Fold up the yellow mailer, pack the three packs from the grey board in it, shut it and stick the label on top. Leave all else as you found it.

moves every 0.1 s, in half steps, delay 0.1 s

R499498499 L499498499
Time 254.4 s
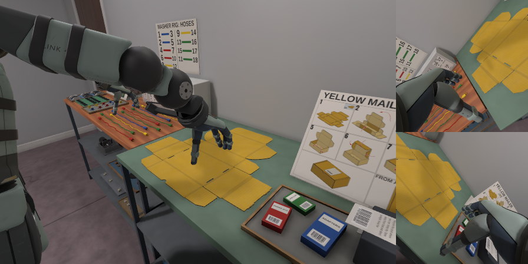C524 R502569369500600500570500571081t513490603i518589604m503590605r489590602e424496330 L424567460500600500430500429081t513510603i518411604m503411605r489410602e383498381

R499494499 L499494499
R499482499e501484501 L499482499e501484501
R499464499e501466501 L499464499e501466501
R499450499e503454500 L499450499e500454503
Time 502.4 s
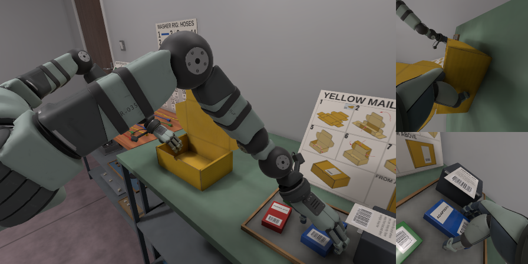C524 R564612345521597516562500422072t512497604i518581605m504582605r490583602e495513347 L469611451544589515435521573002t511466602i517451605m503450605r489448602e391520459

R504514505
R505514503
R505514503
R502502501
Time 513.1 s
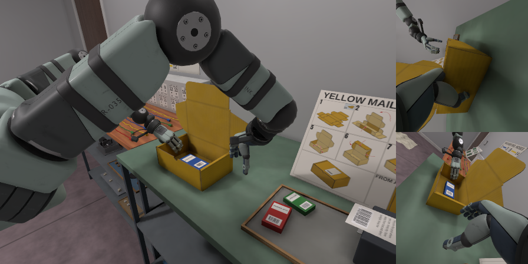C524 R524588384489599503471494596069t512498605i518580606m503580605r489581602e496501326 L469611451544589515435521573002t511466602i517451605m503450605r489448602e392521459

R542512448501462494500
R542520448499462495500
R542528448499462495500
R542540448500460493500
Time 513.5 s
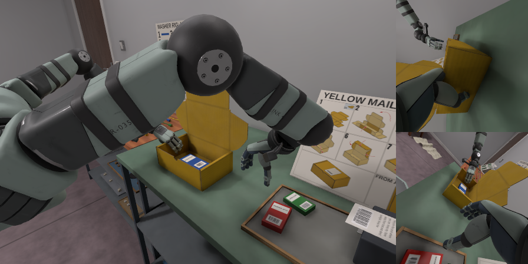C524 R534591372494600501443496582069t512498605i518580606m503580605r489581602e503513321 L469611451544589515435521573002t511466602i517451605m503450605r489448602e392521459

R542552448500460493500
R541568450499462495500
R538572453499466495500
R526550469500478496500
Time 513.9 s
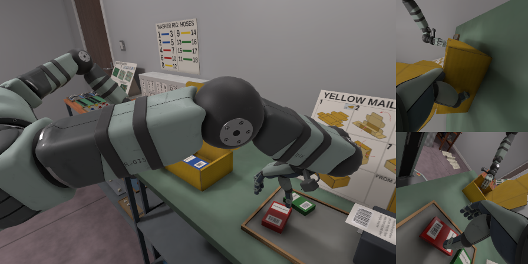C524 R541602362498600500424499566069t512498605i518580606m503580605r489581602e508526319 L469611451544589515435521573002t511466602i517451605m503450605r489448602e391521459

hold
hold
hold
hold
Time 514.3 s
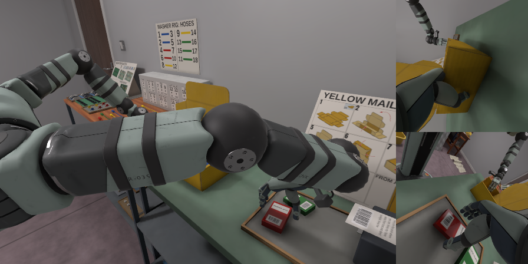C524 R543606359500600501420500560069t512498605i518580606m503580605r489581602e509535318 L469611451544589514435521573002t511466602i517451605m503450605r489448602e391521459

hold
R501502503
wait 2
R501502503
R502504504500498500500
R504508505
R507512504499498502500
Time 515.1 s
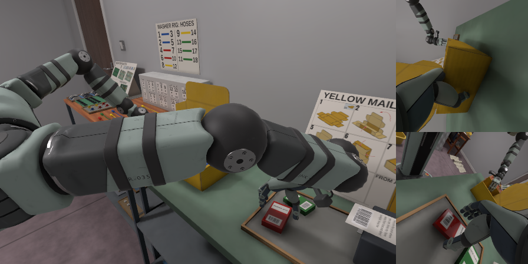C524 R544607360500600501420500560069t512498605i518580606m503580605r489581602e509535318 L469611451544589515435521573002t511466602i517451605m503450605r489448602e391521459

R507512504499496502500
R507512504
R504512505
R502512504
